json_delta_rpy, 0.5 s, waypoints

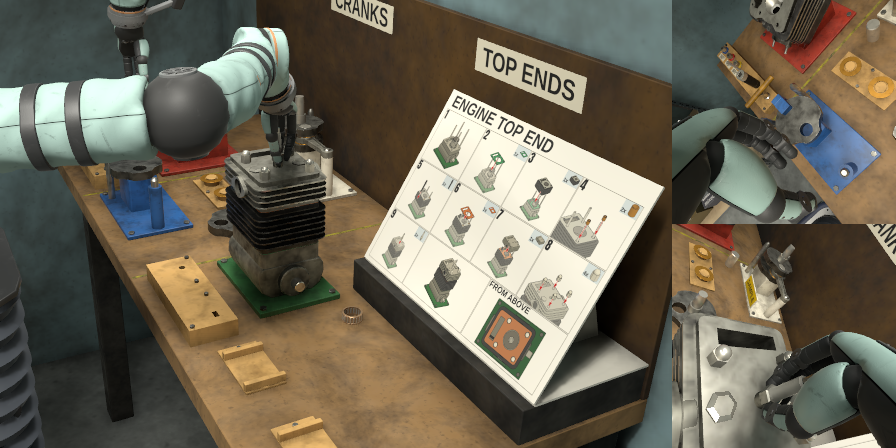R 581 -74 1009, 0 -1 -100, 73 69 -1, 7, tips 11 29 103, 20 51 105, 5 48 103. L 455 229 1047, -1 -42 -91, 0 -91 42, 32, tips 13 -16 105, 20 -61 105, 5 -62 105. Base. Camera 96 -1165 1477, 42 79 -44, 89 -46 2

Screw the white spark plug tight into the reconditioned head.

{"right": {"position": {"x": -1.4, "y": 0.4, "z": 0.5}, "rotation": {"roll": 0.5, "pitch": -0.4, "yaw": -63.0}, "grip": 0.00, "thumb": {"thumb_x": 4.0, "thumb_y": 10.0, "thumb_z": -3.0}, "index": {"index_x": -2.0, "index_y": -9.3, "index_z": -3.0}, "middle": {"middle_x": -0.1, "middle_y": -2.1, "middle_z": -0.7}}, "left": {"position": {"x": 0.5, "y": 0.7, "z": -0.5}, "thumb": {"thumb_x": -0.4, "thumb_y": 0.3, "thumb_z": 0.0}, "index": {"index_x": 0.2, "index_y": -0.2, "index_z": 0.4}, "middle": {"middle_x": -0.1, "middle_y": -0.3, "middle_z": -0.1}}, "base": {"forward": 0.0, "left": 0.1, "turn_left": 0.0}}
